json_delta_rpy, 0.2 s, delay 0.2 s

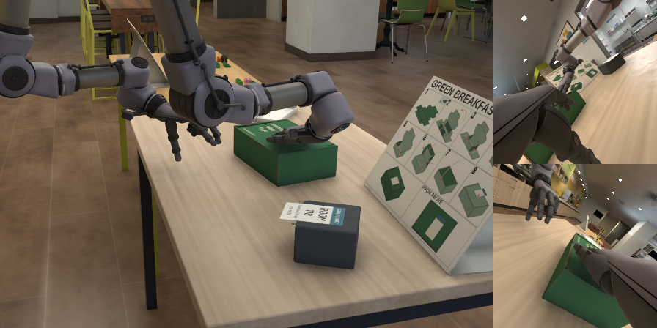R 490 -89 846, 4 23 -97, 31 92 23, 29, tips 56 104 74, 30 143 97, 5 153 100, -20 145 97, -44 119 89. L 351 114 863, 23 -41 -88, -43 77 -47, 96, tips 23 8 124, 26 -106 124, 5 -107 126, -11 -40 70, -27 -37 63. Base. Camera -422 -1040 1345, 59 73 -35, 78 -63 1

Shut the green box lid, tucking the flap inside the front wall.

{"right": {"position": {"x": -0.5, "y": 0.4, "z": 33.9}, "grip": 0.30}}
